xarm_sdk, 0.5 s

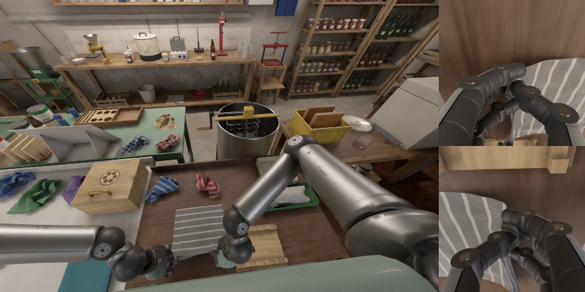R 224 -25 52, 8 20 -98, -100 -1 -9, 0, tips 0 -3 145, 23 -2 144, 0 12 149, -23 -4 144. L 221 173 56, 9 -21 -97, 100 1 9, 0, tips 0 7 145, 23 5 144, 0 -10 149, -23 4 144. Base. Camera 134 -7 778, 68 -8 -73, -11 -99 0
right.set_servo_cartesian([223.5, -24.8, 52.3, -174.9, 11.3, -88.3])
right.set_gripper_position(0)
right.move_thumb(0.0, -2.7, 145.2)
right.move_index(23.0, -1.6, 144.1)
right.move_middle(0.0, 11.8, 148.7)
right.move_ring(-23.0, -3.6, 144.5)
left.set_servo_cartesian([221.0, 172.9, 56.1, 175.0, 12.3, 89.3])
left.set_gripper_position(0)
left.move_thumb(0.0, 7.2, 145.0)
left.move_index(23.0, 5.5, 144.2)
left.move_middle(0.0, -10.4, 148.8)
left.move_ring(-23.0, 4.3, 143.8)
base.move(0.0, 0.0, 0.0)

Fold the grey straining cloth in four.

right.set_servo_cartesian([240.7, -24.1, 69.1, -177.9, 11.6, -88.9])
right.move_thumb(0.0, 8.3, 139.6)
right.move_index(23.0, -1.4, 144.7)
right.move_middle(0.0, -0.2, 144.3)
right.move_ring(-23.0, -4.1, 144.2)
left.set_servo_cartesian([237.9, 173.1, 73.4, 178.2, 12.2, 89.6])
left.set_gripper_position(2)
left.move_thumb(0.0, -3.9, 139.6)
left.move_index(23.0, 5.8, 144.0)
left.move_middle(0.0, 2.6, 143.8)
left.move_ring(-23.0, 4.0, 143.6)
base.move(0.2, -0.1, 0.0)
